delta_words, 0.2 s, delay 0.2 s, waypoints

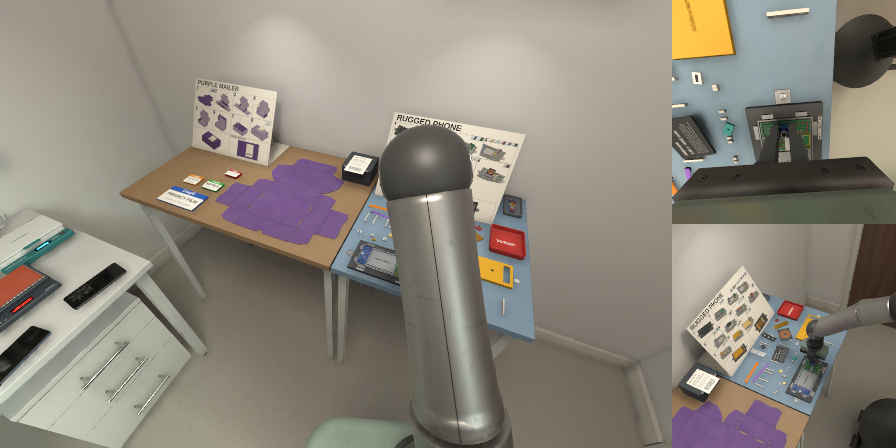R 216 655 496, 0 100 0, -40 0 -92, 13. Base. Camera 691, 0 70 71, 100 0 0

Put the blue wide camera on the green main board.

R down 10 cw 1 close 6 B500500500
